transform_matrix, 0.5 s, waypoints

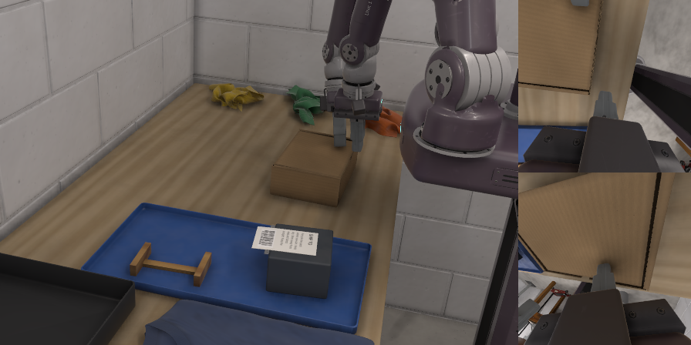R 302 -240 887, -20 37 -91, 0 -93 -37, 0. L 243 -84 953, -9 -12 -99, -100 3 9, 0. Base. Camera 114 1182 1476, 24 -87 -44, -95 -29 6
right matrix: 0.981 0.001 -0.196 0.302 0.075 -0.927 0.367 -0.240 -0.181 -0.375 -0.909 0.887; gripper: 0.000
left matrix: -0.015 -0.996 -0.092 0.243 -0.992 0.026 -0.124 -0.084 0.126 0.089 -0.988 0.953; gripper: 0.000
base: 0.000 0.000 0.000

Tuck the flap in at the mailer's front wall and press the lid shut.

right matrix: 0.981 -0.008 -0.193 0.308 0.065 -0.926 0.371 -0.264 -0.181 -0.377 -0.908 0.925
left matrix: 0.046 -0.974 -0.222 0.273 -0.999 -0.040 -0.033 0.009 0.023 0.224 -0.974 0.978; gripper: 0.020
base: 0.000 0.001 0.000
